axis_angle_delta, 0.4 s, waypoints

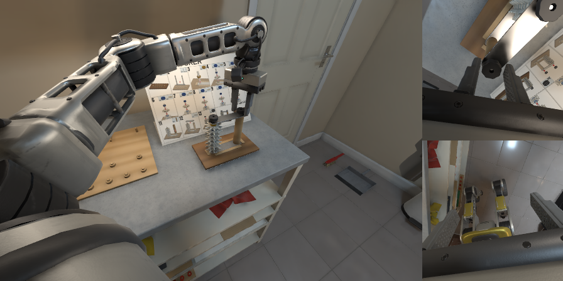R 319 -121 288, 0 0 -100, 0 -100 0, 110. L 543 236 161, 0 0 -100, 5 100 0, 36. Base. Head 35 40. Camera 110 49 414, 63 44 -64, 57 -82 0

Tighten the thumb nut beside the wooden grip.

right position: 0.0 0.0 0.0
left position: 0.0 0.0 0.1; rotation: 0.00 0.00 1.00 34.1
